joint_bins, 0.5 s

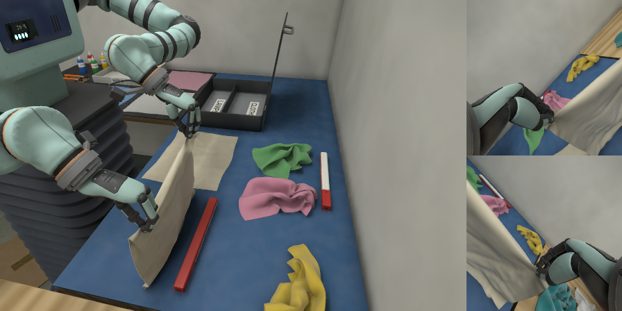R joints 17 60 -31 124 45 -77 76, 439 -271 173, 14 0 -99, 99 3 14, 0, tips 13 37 102, 18 47 104, 3 46 103. L joints 65 19 -72 107 63 -124 135, 431 -38 211, 14 1 -99, -99 -4 -14, 0, tips 12 -33 104, 18 -39 105, 6 -38 105. Torso joints 355. Base. Camera 662 -528 527, -21 79 -58, 97 25 0

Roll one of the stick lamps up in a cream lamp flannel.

133 112 118 98 111 149 114 0 128 128 128 128 128 128 128 128 128 125 126 117 100 98 171 105 0 128 128 128 128 128 128 128 128 128 128 128 128 128
